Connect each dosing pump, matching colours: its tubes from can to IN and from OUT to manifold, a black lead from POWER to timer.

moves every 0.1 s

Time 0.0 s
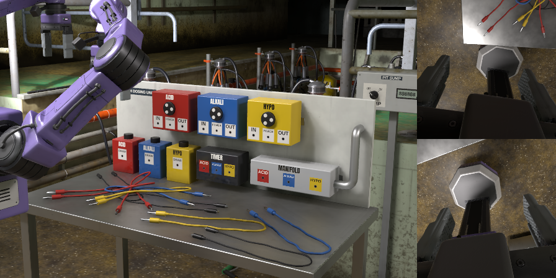C513 R438559628500600500578500437094e456529550 L381540721500600500578500437094e327516665

hold
B504500502
L500500500 B515500506
B530500511
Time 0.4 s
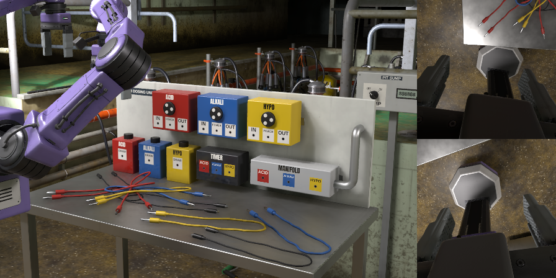C513 R439558630500600501579500438094e458529552 L381539723500600501579500438094e328516666

B545501517
B556501521
R502502505 L502503505 B562501523
B564501523
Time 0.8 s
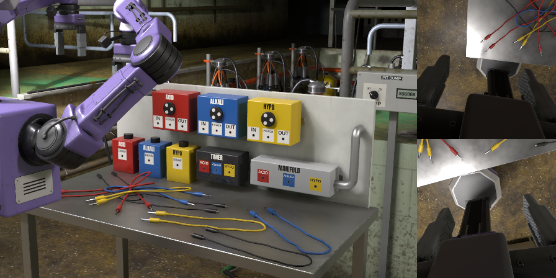C513 R450559656500600500582500443094e472529575 L388540745500600500582500443094e336516682

B561501524
B554501521
B543501516
B530501511
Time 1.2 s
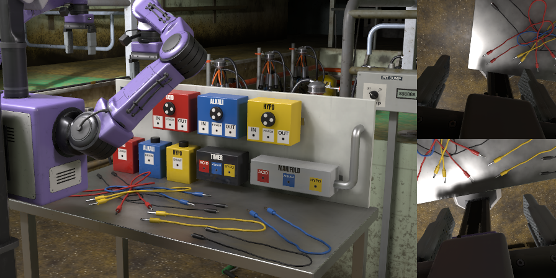C513 R458559678500600500585500448094e485529600 L391541764500600500585500447094e343516699

B514500505
R498498495
hold
hold
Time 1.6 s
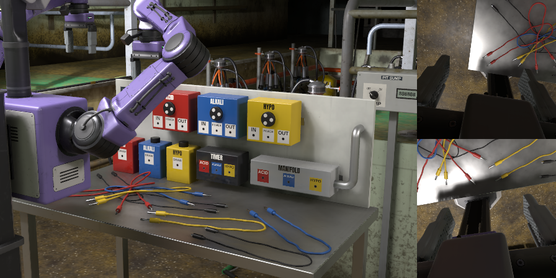C513 R458558679500600500585500448094e487529604 L390540764500600500585500448094e345516702

hold
hold
hold
hold
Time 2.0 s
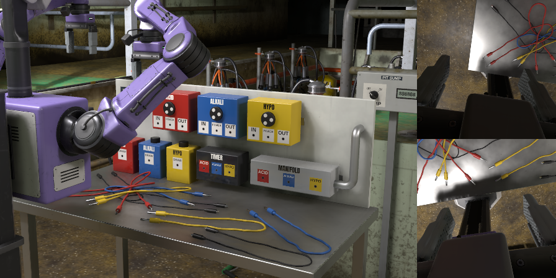C513 R459559680500600500585500448094e487529604 L391540765500600500585500448094e345516701

hold
hold
hold
R498505503500495500460
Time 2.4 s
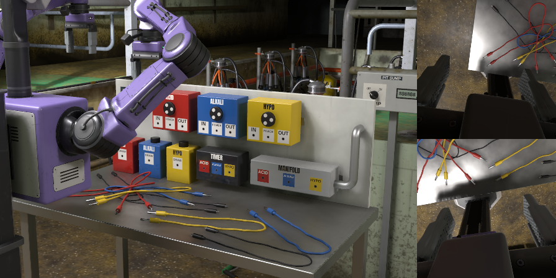C513 R459559679500600500585500448093e487529604 L391540765500600500585500448094e345516701

R495511505501489499460
R489522508502479499460
R485531512503470499474
R482539515504463500500e518526520
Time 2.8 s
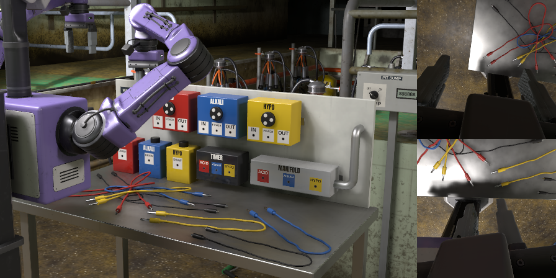C513 R455567682501600503596500473028e490532607 L391540764500600500585500448094e345516701

R481542517505460500500e518530523
R480543517505459500500e517532524
R479542517505459500500e513532524
R478542516505459501500e511533524
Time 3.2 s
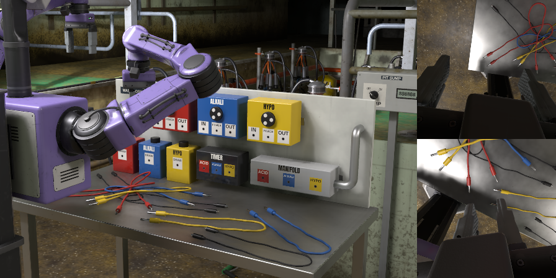C513 R448582689498600508597500523028e495543616 L391540765500600500585500448094e345516701

R477542516504459502500e510534524
R478542516504459503500e508536524
R478542516504459503500e506538525
R478543516504459503500
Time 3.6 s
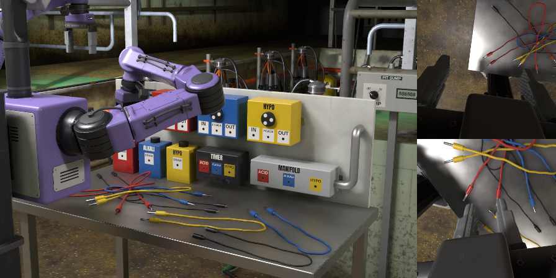C513 R440597694491599510574500568028e498555625 L391540765500600500585500448094e345516701

R478543516503459504500
R478543515503459504500
R478542514502459504500e495542525
R478542514502459504500
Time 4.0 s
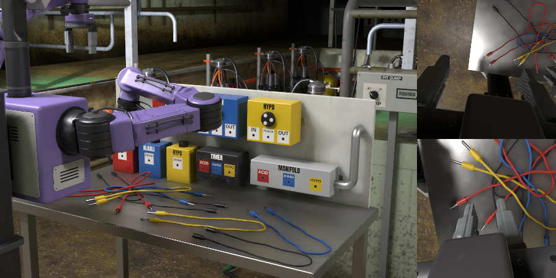C513 R432612700482598505531501595028e498569634 L391540765500600500585500448094e345516701

R479542514501459505500
R480541514501461505500
R481538512501463504500e484535522
R485530509501471503500
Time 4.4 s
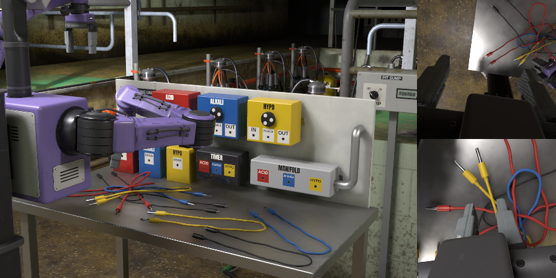C513 R425627705476597496484500599028e493582643 L391540765500600500585500448094e345516701

R489521506500479502500
R495511503500489501500
R498505501
R500501500
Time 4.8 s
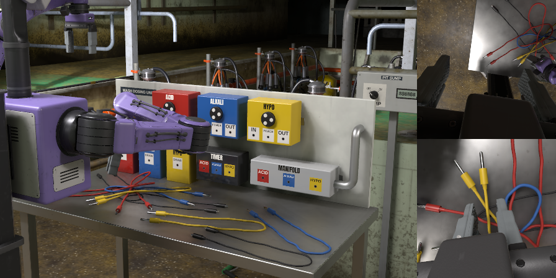C513 R423631706475597492470500595028e490587646 L391540765500600500585500448094e345516701

hold
hold
R496507499499501503492
R490516497498502506500
R482531495497503510500e497531494
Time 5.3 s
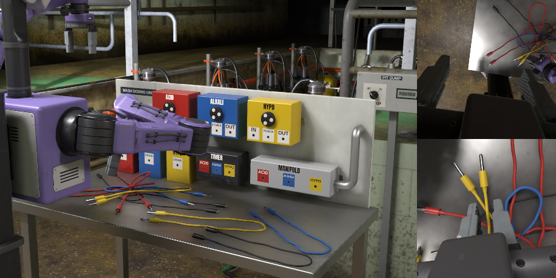C513 R421633705472596491471500596020e490589646 L391540765500600500585500448094e345516701

R477540493497504513500
R478541494497504513500
R484535495498504510500
R491524497
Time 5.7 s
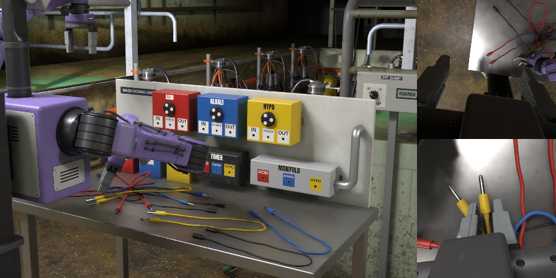C513 R414647703459590489476500597020e488601643 L391540765500600500585500448094e345516701

R496515498
R499507500500500501500
hold
hold
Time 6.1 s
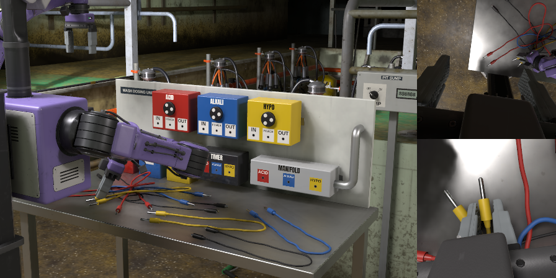C513 R413651703456589489476500597020e488603642 L391540765500600500585500448094e345516701

hold
R500499500500500500480
hold
hold
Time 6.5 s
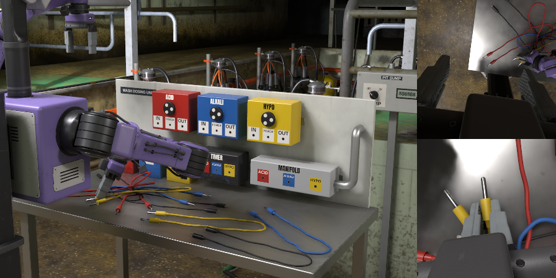C513 R413651703456589489476500597013e488603642 L391540765500600500585500448094e345516701

hold
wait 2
R500491500500501500500e501498500
R499480499500504500500e503494499
R499463499500512500500e509485496
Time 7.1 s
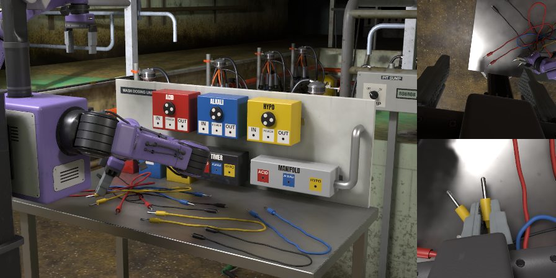C513 R413647703456589491479500598013e488602642 L391540765500600500585500448094e345516701

R499450498500520501500e514476493
R501441500500530502500e518469489
R504439501500537503500e519466485
R510441505500541503500e518468482
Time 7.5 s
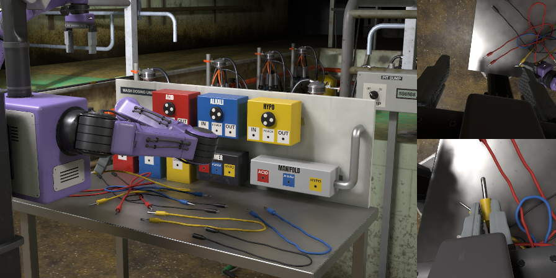C513 R414626703454588508517500599013e494593638 L391540765500600500585500448094e345516701

R517444510500543503500e516467482
R525449516501543503500e512468484
R533456521501543503500e511470483
R541466527502543502500e508474485
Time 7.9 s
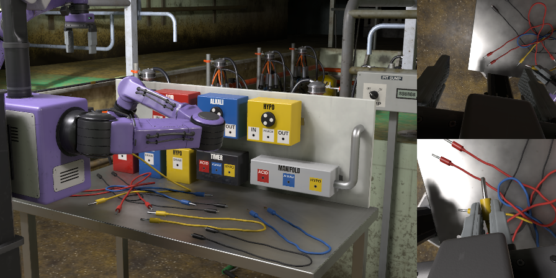C513 R423609709462587532564500577013e499581632 L391540765500600500585500448094e345516701

R547478531502543502500e506480487
R552494535502543502500e504489491
R553508536502543501500e503495494
R553523536502544501500e500501501
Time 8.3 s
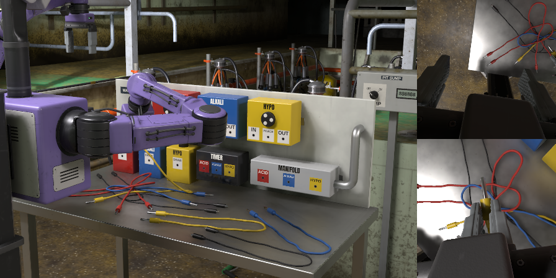C513 R441607721482585549594501534013e501576628 L391540765500600500585500448094e345516701

R549534534503544500500e498504506
R544545530503543499500e495511511
R539552527503543499500e491515519
R533555524503541499500e488516524
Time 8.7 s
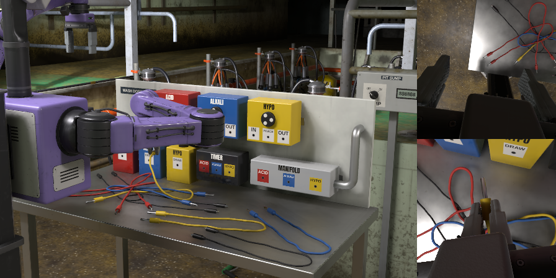C513 R457622732510584554598501481013e499579632 L391540765500600500585500448094e345516701

R527553522503538499500e485517527
R522542521502529498500
R518528520501519498500
R513515517500509499500
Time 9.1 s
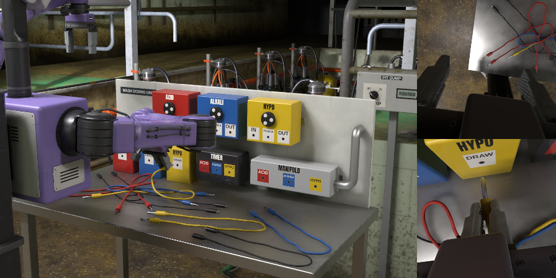C513 R465636740529582550586500449013e494584641 L391540765500600500585500448094e345516701

R508507513
R504502507500501500500
hold
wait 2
R501501502
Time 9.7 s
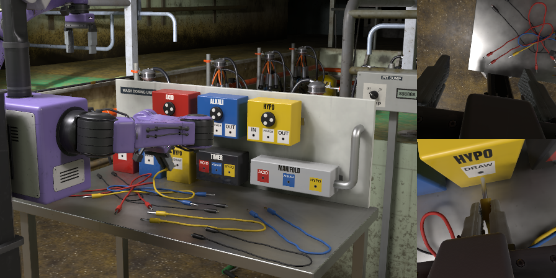C513 R467637742530582549585500448013e493584643 L391540765500600500585500448094e345516701

R502501505
R504501508
R505500510
hold
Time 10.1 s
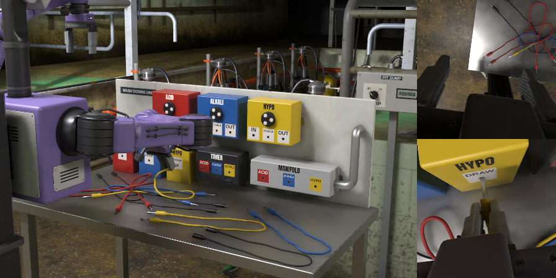C513 R468637745530582549585500448013e492584645 L391540765500600500585500448094e345516701

hold
hold
R500500500
hold
hold
